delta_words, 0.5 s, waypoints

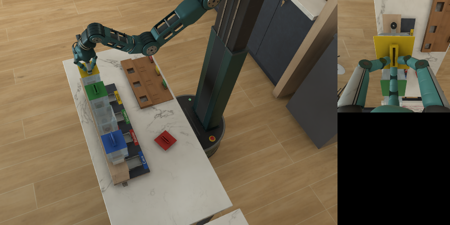R -318 1023 908, 0 100 1, 99 0 -11, 17, tips 0 -17 152, 15 9 152, -13 8 152. Base. Camera 1347, 5 83 55, 100 -6 0

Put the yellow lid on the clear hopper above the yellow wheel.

R down 2 tipnear 1 close 15t500508496i491491495m507494496 B500500500
